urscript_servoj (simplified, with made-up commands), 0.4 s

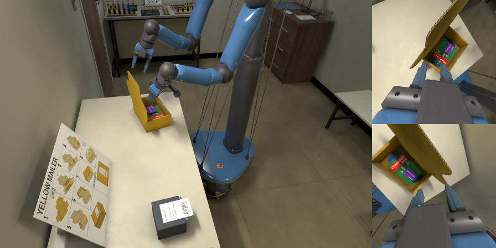R joints -21 19 107 -9 -105 -46, 563 -63 285, 38 -2 -93, 82 -45 34, 55. L joints 8 16 98 32 -102 -54, 562 163 235, 21 -49 -84, -84 -53 10, 36. Torso joints 803. Base. Camera 828 1152 929, -31 -69 -65, -92 40 2
right: servoj([-0.3735, 0.3236, 1.8761, -0.1605, -1.8412, -0.7995])
right: rq_move(105)
left: servoj([0.1313, 0.2778, 1.7113, 0.5575, -1.7871, -0.9351])
left: rq_move(157)
set_torso([0.803])
set_base([0.000, 0.000, 0.0000])

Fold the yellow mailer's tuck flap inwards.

right: servoj([-0.4681, 0.5857, 1.5656, -0.1951, -1.7793, -0.9531])
left: servoj([0.2743, 0.4939, 1.3081, 0.6866, -1.8578, -1.5024])
set_base([0.000, 0.000, -0.0001])
